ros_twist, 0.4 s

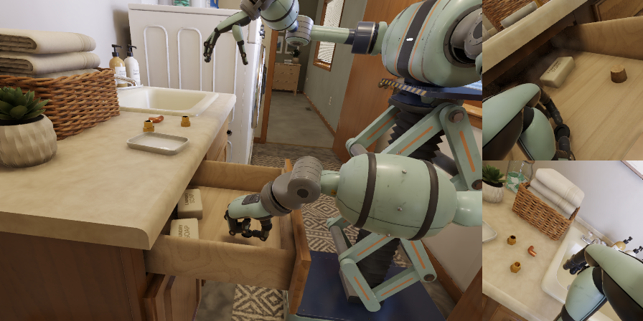R 633 -5 358, 0 0 -100, 100 0 0, 96, tips 15 -12 123, 21 106 124, 4 106 125, -13 107 122. L 516 374 19, -2 -10 -99, -95 32 -1, 11, tips 17 -28 107, 18 -63 108, 6 -44 65, -10 -42 58. Camera 511 805 403, 6 -90 -42, -99 -10 7

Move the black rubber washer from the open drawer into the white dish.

right_twist: {linear: {x: 0.000, y: 0.000, z: 0.000}, angular: {x: 0.00, y: 0.00, z: 0.00}}
right_gripper: {position: 0.096}
right_thumb: {thumb_x: 0.000, thumb_y: 0.000, thumb_z: 0.000}
right_index: {index_x: 0.000, index_y: 0.000, index_z: 0.000}
right_middle: {middle_x: 0.000, middle_y: 0.000, middle_z: 0.000}
right_ring: {ring_x: 0.000, ring_y: 0.000, ring_z: 0.000}
left_twist: {linear: {x: 0.015, y: 0.011, z: 0.165}, angular: {x: 0.00, y: 0.00, z: 0.00}}
left_gripper: {position: 0.007}
left_thumb: {thumb_x: 0.000, thumb_y: 0.000, thumb_z: 0.000}
left_index: {index_x: 0.000, index_y: 0.000, index_z: 0.000}
left_middle: {middle_x: 0.000, middle_y: 0.000, middle_z: 0.000}
left_ring: {ring_x: 0.000, ring_y: 0.000, ring_z: 0.000}
